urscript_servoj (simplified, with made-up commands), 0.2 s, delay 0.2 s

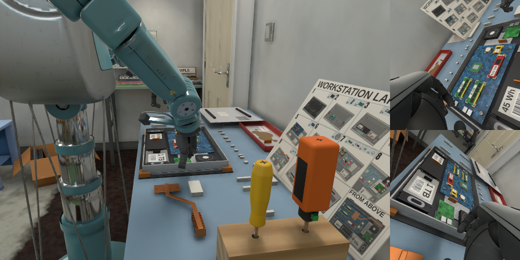R joints 56 62 -102 95 108 -21 -62, 350 -272 52, -1 -1 -100, 37 93 -1, 32, tips 16 15 108, 16 79 109, 6 44 74. L joints 16 45 -60 126 8 -64 46, 316 131 109, -1 0 -100, -90 44 1, 17, tips 17 -24 106, 17 -69 108, 6 -43 75. Torso joints 466. Base. Camera 261 -908 348, 16 94 -30, 99 -17 0
right: servoj([0.9766, 1.0860, -1.7844, 1.6499, 1.8881, -0.3587, -1.0778])
right: rq_move(171)
right: set_thumb([0.016, 0.015, 0.108])
right: set_index([0.016, 0.079, 0.109])
right: set_middle([0.006, 0.044, 0.074])
left: servoj([0.2762, 0.7908, -1.0487, 2.2076, 0.1435, -1.1163, 0.7996])
left: rq_move(210)
left: set_thumb([0.017, -0.024, 0.106])
left: set_index([0.017, -0.069, 0.108])
left: set_middle([0.006, -0.043, 0.075])
set_torso([0.466])
set_base([0.000, 0.000, 0.0000])

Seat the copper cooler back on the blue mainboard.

right: servoj([0.8698, 1.0712, -1.6286, 1.5270, 2.0767, -0.6343, -1.5677])
right: set_thumb([0.016, 0.014, 0.109])
right: set_index([0.015, 0.079, 0.108])
right: set_middle([0.006, 0.043, 0.075])
left: rq_move(209)
left: set_index([0.017, -0.070, 0.107])
set_base([0.000, 0.000, -0.0004])
